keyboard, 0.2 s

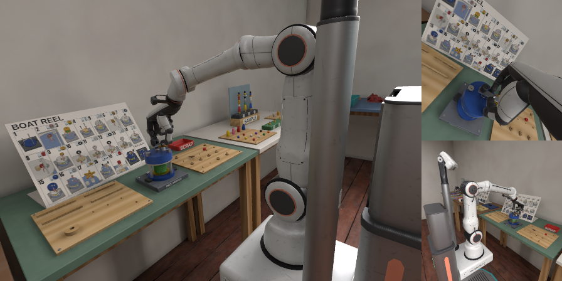R -229 284 892, -6 100 2, -73 -6 68, 8, tips 24 46 155, 25 87 157, 9 63 98, -14 59 86, -31 57 78. Base. Camera 426, -2 30 95, 100 8 0

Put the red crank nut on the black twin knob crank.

> r2 x1 index 0 1 -1 middle 0 0 3 ring 0 -2 4 little 0 -1 3
